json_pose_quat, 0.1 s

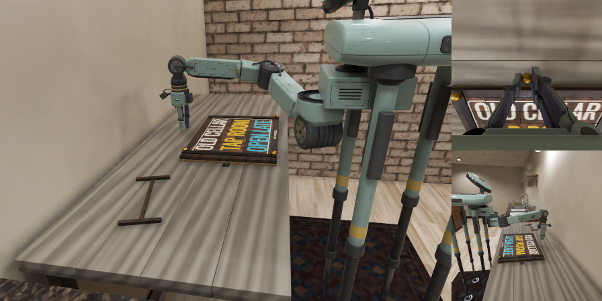R 740 -245 65, 0 0 -100, 0 -100 0, 18. Base. Camera 331 846 479, 19 -89 -42, -98 -19 -4
{"arm": {"position": [0.740, -0.245, 0.065], "rotation": [0.001, -1.000, -0.001, -0.002], "gripper": 0.018}, "base": [0.000, 0.000, 0.000]}

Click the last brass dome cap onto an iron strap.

{"arm": {"position": [0.727, -0.294, 0.074], "rotation": [0.001, -1.000, 0.000, -0.001], "gripper": 0.014}}
